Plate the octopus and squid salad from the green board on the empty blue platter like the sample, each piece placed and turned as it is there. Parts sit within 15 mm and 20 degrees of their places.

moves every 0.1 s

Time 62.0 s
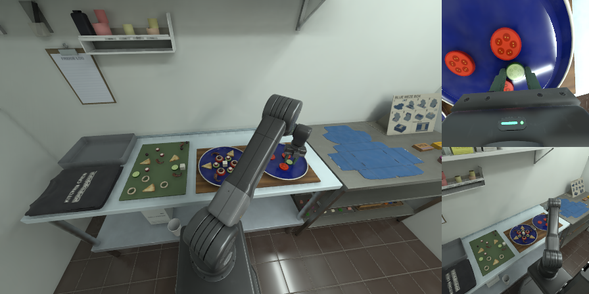C542 R605675406500600500598500478041e547560358 E493542

hold
hold
hold
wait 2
R499492499
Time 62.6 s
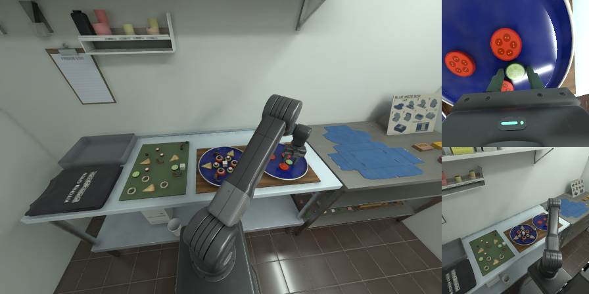C542 R605674406500600500598500478050e547561358 E493542

R499485499
R495475499
R488468499501500499504
R470470498500502499500
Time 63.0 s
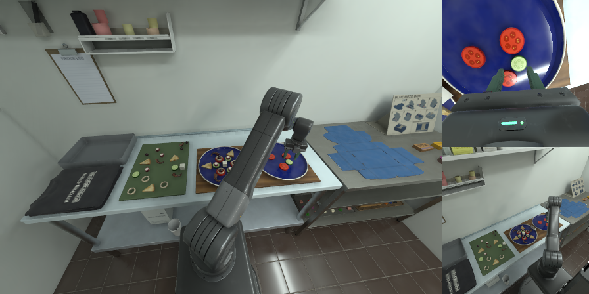C542 R601663406501600500598500478050e543554355 E493542

R452479497500505500500
R441488497500508500500
R438495497500510500500
R436499497500512501500
